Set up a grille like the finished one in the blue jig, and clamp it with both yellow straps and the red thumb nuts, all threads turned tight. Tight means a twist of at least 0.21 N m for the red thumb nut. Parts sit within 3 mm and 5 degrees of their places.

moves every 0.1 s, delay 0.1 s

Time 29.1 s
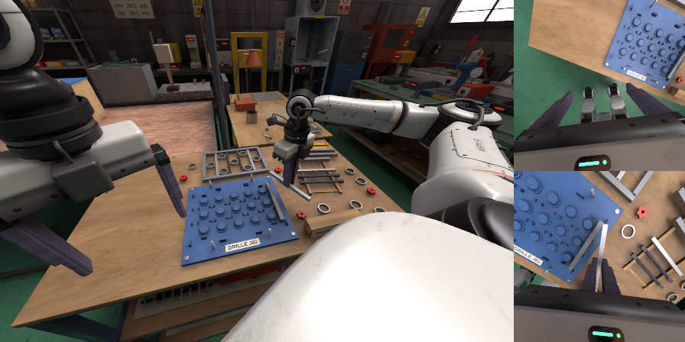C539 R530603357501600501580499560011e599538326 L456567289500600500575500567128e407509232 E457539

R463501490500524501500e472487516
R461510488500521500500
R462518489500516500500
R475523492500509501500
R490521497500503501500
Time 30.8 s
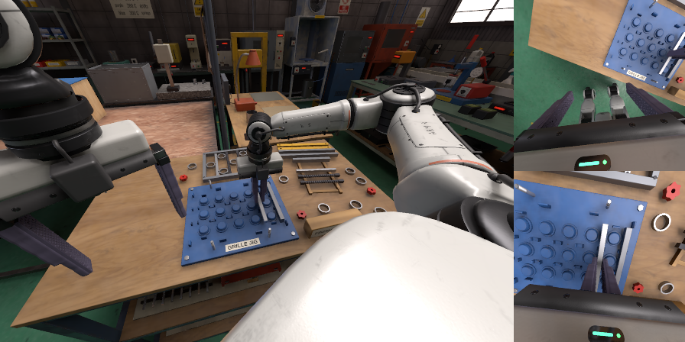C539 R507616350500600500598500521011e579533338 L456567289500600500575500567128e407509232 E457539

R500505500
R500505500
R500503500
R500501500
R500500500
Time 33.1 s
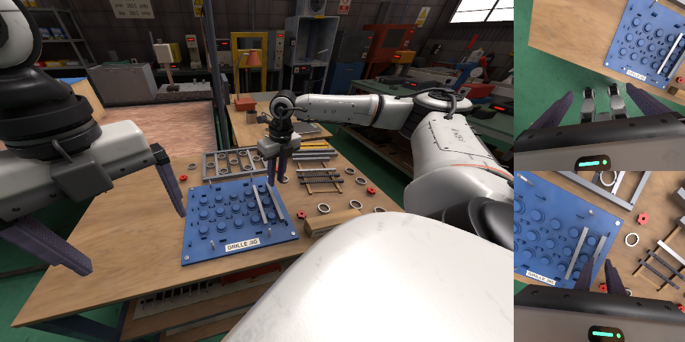C539 R523605362499600500585500552026e591535332 L456567289500600500575500567128e407509232 E457539

R540500529500470499500
R540501530500470500500
R540501530501469500500
R540500530501469499500
R540499530500470499500
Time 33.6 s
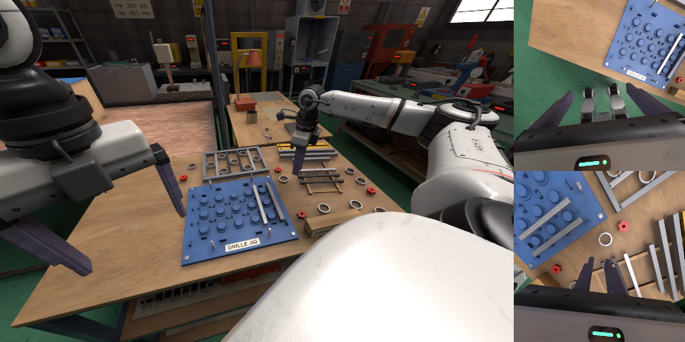C539 R546605378499600500544500590026e599538326 L456567289500600500575500567128e407509232 E457539

R540500530500471500500
R540502530501474500500
R539506529501480499500
R531510524501487499500e494497504
R518514515e495497503
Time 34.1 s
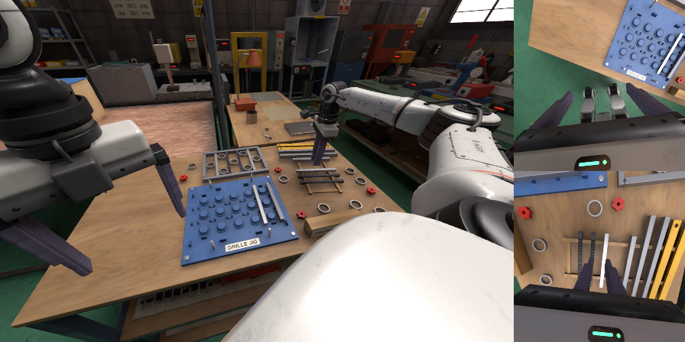C539 R567607393500600500500500600026e600539325 L456567289500600500575500567128e407509232 E457539

R507514507501498500500e497499502
R502509502
R500503500
R500501500
hold
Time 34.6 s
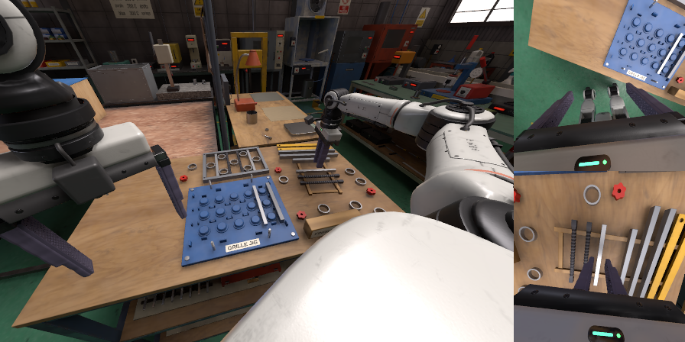C539 R571612396500600500497500600026e599539326 L456568289500600500575500567128e407509232 E457539

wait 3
R499503500
R499507500
R500513499
R500516499
R500515500
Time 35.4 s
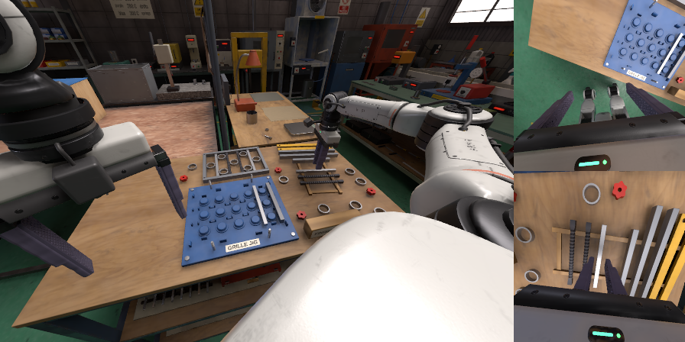C539 R571615396500600500497500600026e599539326 L456568289500600500575500567128e407509232 E457539

R500511501
R500507500
hold
hold
R500500500500500500474
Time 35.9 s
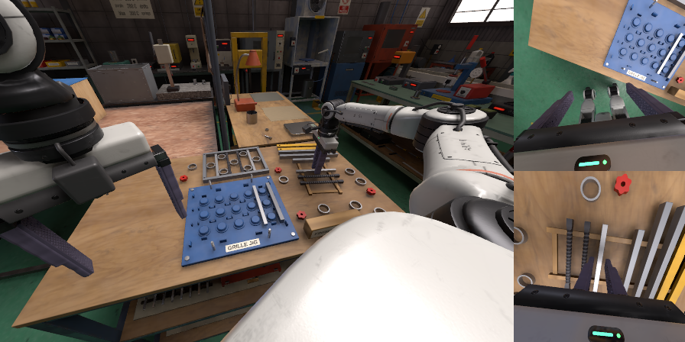C539 R571621396500600500497500600026e598540327 L456568289500600500575500567128e407509232 E457539

hold
hold
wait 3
R500499500
R500495500
R500489500
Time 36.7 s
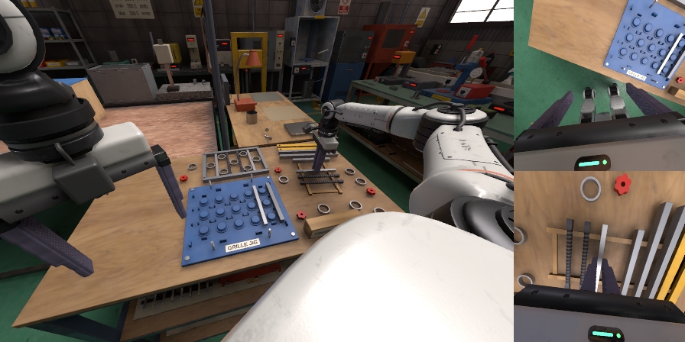C539 R571621396500600500497500600011e598540327 L456568289500600500575500567128e407509232 E457539

R499478500
R497469498
R484467491500503500500
R470471483500507500500
R459481478500513499500
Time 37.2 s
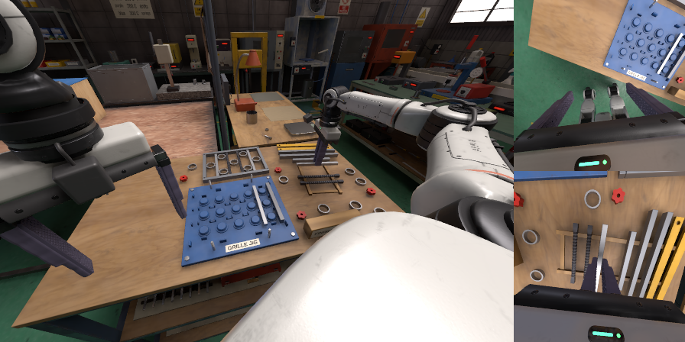C540 R568609394499600501499499600011e599539326 L456568289500600500575500567128e407509232 E457539

R454493475499517500500
R451499473499520500500
R451500472499522501500e488493507
R451499472500523501500e485490509
R450499473500523501500
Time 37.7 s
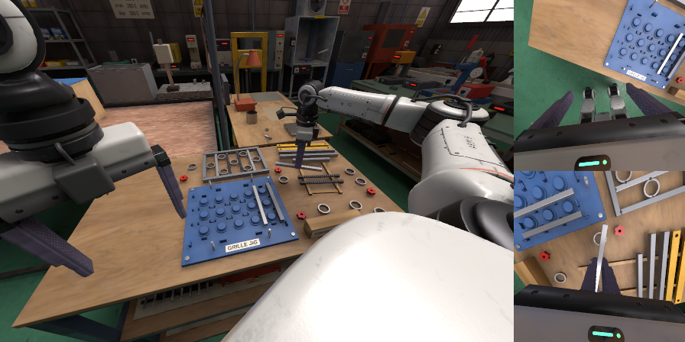C540 R540604380500600500535500594011e594536329 L456568289500600500575500567128e407509232 E457539

R451499473500523500500
R451499473499523501500
R451500473500522501500
R451500473500522500500
R451499473500523500500e465489512
